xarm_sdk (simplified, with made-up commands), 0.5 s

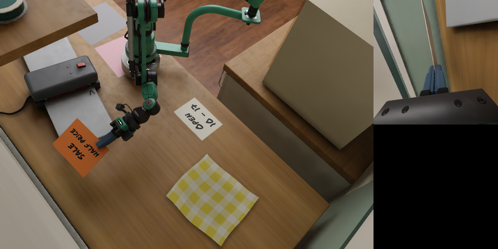R 406 -66 115, 56 -73 -39, -26 30 -92, 0. Camera 814 81 947, -52 10 -85, -4 99 14
arm.set_servo_cartesian([406.1, -65.7, 115.1, -113.1, -1.2, -141.8])
arm.set_gripper_position(0)

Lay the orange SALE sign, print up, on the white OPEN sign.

arm.set_servo_cartesian([448.4, -29.8, 153.1, -102.7, -1.2, -122.5])
